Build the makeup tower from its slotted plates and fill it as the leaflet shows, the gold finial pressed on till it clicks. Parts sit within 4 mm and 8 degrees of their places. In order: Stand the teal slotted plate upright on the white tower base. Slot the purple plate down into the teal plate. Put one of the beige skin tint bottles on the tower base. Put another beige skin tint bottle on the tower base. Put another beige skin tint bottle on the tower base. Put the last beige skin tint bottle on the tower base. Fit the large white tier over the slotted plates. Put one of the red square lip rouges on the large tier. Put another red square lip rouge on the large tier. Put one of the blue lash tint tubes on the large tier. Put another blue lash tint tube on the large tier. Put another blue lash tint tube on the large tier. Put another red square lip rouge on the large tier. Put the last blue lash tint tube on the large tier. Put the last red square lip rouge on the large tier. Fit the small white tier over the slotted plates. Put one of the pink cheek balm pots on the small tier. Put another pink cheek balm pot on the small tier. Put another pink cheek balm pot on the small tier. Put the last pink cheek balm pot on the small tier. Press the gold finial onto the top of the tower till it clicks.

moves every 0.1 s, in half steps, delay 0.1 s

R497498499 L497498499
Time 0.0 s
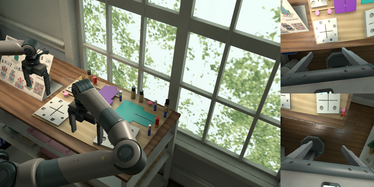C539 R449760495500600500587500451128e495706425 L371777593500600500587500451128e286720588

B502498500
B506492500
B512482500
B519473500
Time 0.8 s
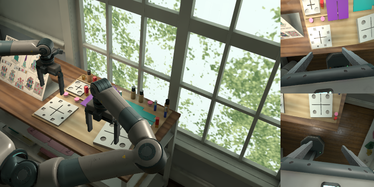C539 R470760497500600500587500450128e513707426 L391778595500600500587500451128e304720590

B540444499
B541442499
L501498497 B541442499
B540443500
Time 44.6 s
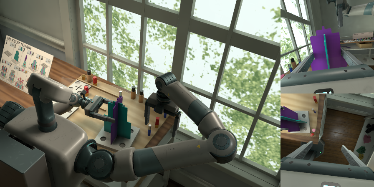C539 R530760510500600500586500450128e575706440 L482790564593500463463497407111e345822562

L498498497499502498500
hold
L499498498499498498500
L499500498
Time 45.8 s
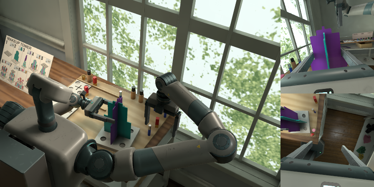C539 R530760510500600500586500450128e575706440 L482791564593499463463498407111e345822561

L497512495
L497512495503500498500
L497510495
hold
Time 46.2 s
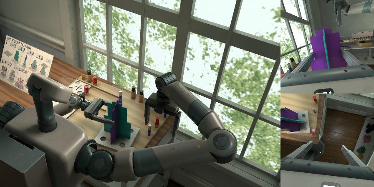C539 R530760510500600500586500450128e575706440 L481794563593499463463499407111e344823560

hold
hold
L497498499500500500517
hold
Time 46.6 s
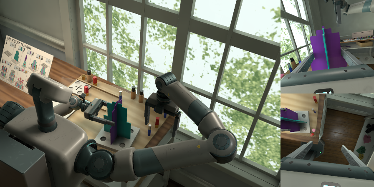C539 R530760510500600500586500450128e575706440 L481794563593499463463500407112e344824559

hold
hold
L494498499
L477498505
L455494515501498502500
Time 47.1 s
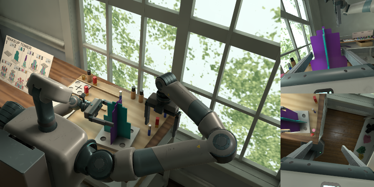C539 R530760510500600500586500450128e575706440 L481794563593499463463500407128e344824559

L438476526505494511500
L429460537507488522500
L415462553511484531500
L404478568511480538500
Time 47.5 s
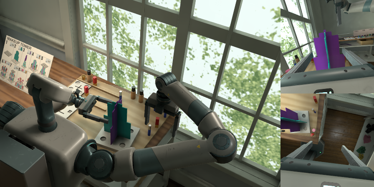C539 R530760510500600500586500450128e575706440 L472791568594507467467500406128e336819562

L411494583511478543500
L432504593510478544500
L474508599506478546500
L513510604504480546500
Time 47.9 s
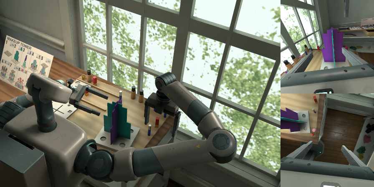C539 R530760510500600500586500450128e575706440 L459790581593530479478499402128e321802571

L549510607502478547500
L573510607502478547500
L589508606502478547500
L597506604501478545500
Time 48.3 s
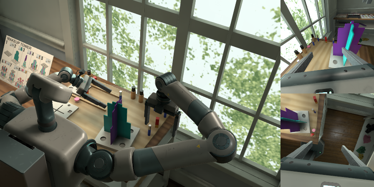C539 R530760510500600500586500450128e575706440 L466792598584552489490495401128e332793584

L600506604501478545500
L599506602501478545500
L599506602501478545500
L598506601501480545500
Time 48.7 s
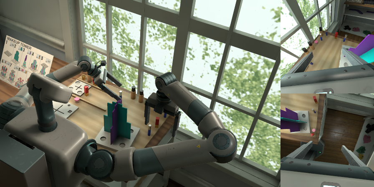C539 R530760510500600500586500450128e575706440 L482793615570571497502494400128e357783596

L598506601501480545500
L595506600501480545500
L586510590501480542500
L576514579501482538500
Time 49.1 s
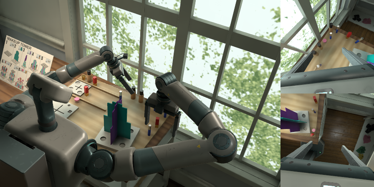C539 R530760510500600500586500450128e575706440 L498795631550586503514495401128e386769601

L561526563502482535500
L544548545500486529500
L528566527500488522500
L516572513
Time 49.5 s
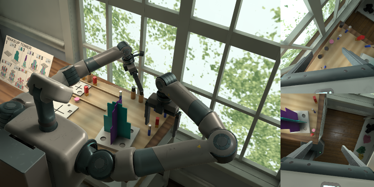C539 R530760510500600500586500450128e575706440 L508799641533594506524498403128e411755597

L511560505502496506500
L506538501
hold
hold
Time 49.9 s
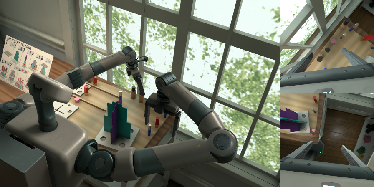C539 R530760510500600500586500450128e575706440 L510808643528596507526500403128e419756593

hold
hold
hold
L504516499500500500460
L509534499500500500460
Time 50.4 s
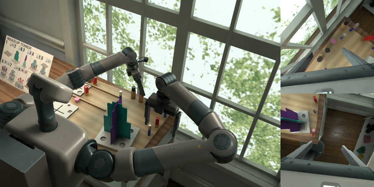C539 R530760510500600500586500450128e575706439 L510809643528596508526500403128e419756593

L514548500500502500460
L513548501500500500460
L507532503500500500460
L502516499500500500486
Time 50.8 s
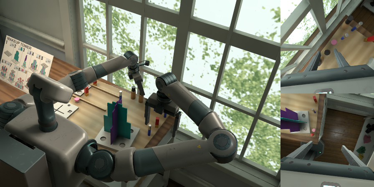C539 R530760510500600500586500450128e575706440 L513816643528596507526500403047e422758591

hold
hold
hold
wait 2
L496498498502500499474
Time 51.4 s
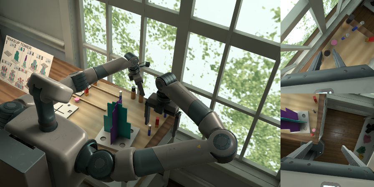C539 R530760510500600500586500450128e575706440 L513817643528596507526500403044e424759590

hold
hold
hold
L496486498
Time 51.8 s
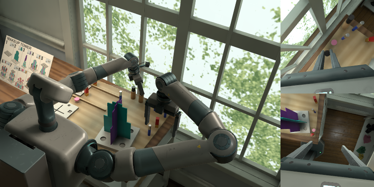C539 R530760510500600500586500450128e575706440 L513817643528596508526500403022e423759590

L494462494500502500500
L484444479500510500500
L466438453500522500500
L449448426500536500500e419518537
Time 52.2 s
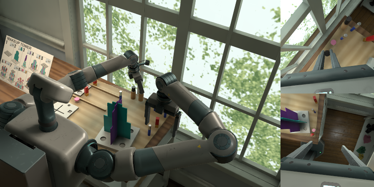C539 R530760510500600500586500450128e575706440 L512812642528596507523500403022e422758591

L434462407497544499500
L427474397497550499500
L424482392496552501500
L424484392498554501500
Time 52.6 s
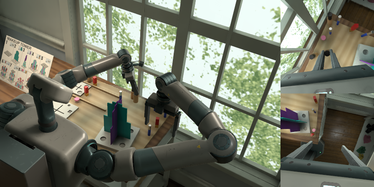C539 R530760510500600500586500450128e575706440 L503806628530595501501501400022e407762597

L424486392498552501500
L424486392498552501500
L424486392498552501500
L424486392497554502500
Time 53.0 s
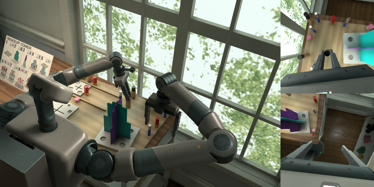C539 R530760510500600500586500450128e575706439 L491804612529596493473501404022e395767600

L424486392498554501500e447510506
L424486392498554501500
L423486395498552501500
L432496404498546501500e455492508
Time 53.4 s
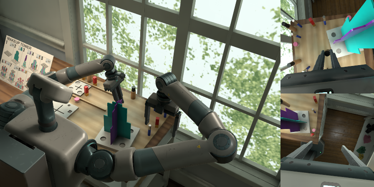C539 R530760510500600500586500450128e575706439 L480802595525596485447501415022e385769601

L444516422497538502500e457492507
L459532445498528501500
L477542469
L488540486
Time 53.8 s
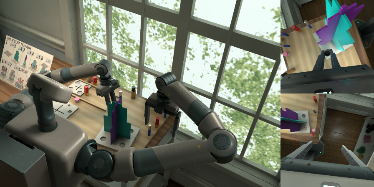C539 R530760510500600500586500450128e575706439 L472805583521596480431500428022e378769602

L494534494
L496522498
L497512499
hold
